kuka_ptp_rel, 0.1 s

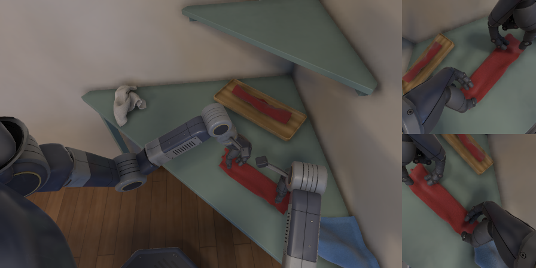R joints 37 44 -59 87 37 -88 16, 519 -168 50, -29 -1 -96, 93 21 -29, 26, tips 15 26 124, 24 67 125, 6 68 125, -10 40 66, -22 39 60. L joints -9 38 -21 78 13 -92 16, 518 3 49, -29 0 -96, -92 28 28, 26, tips 15 -26 124, 23 -67 125, 6 -68 125, -10 -40 66, -22 -39 59. Torso joints 553. Base. Camera 163 -210 776, 41 42 -81, 67 -74 -5

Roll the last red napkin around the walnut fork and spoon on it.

R: PTP_REL {A1 -0.07, A2 -0.02, A3 -0.01, A4 -0.27, A5 0.00, A6 0.09, A7 -0.08}
R: GRIP(26.6)
L: PTP_REL {A1 -0.07, A2 0.15, A3 0.05, A4 -0.47, A5 0.11, A6 -0.01, A7 0.00}
L: GRIP(25.9)
